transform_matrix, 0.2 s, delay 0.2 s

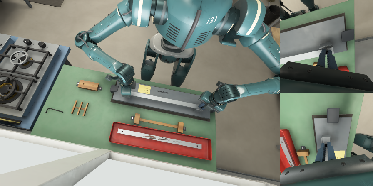R 347 -231 94, 0 0 -100, -98 -19 0, 9. L 353 199 94, 1 0 -100, 46 89 0, 9. Base. Camera 599 -154 770, -36 -1 -93, -17 98 6
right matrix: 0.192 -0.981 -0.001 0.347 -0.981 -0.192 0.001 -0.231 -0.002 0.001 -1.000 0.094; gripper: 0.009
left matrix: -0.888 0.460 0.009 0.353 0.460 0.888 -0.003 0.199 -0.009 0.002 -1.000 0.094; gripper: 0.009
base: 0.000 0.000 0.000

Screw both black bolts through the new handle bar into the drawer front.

right matrix: 0.910 -0.414 -0.002 0.347 -0.414 -0.910 -0.002 -0.232 -0.001 0.003 -1.000 0.094; gripper: 0.024
left matrix: -0.890 -0.456 0.010 0.352 -0.456 0.890 -0.002 0.198 -0.008 -0.007 -1.000 0.094; gripper: 0.024
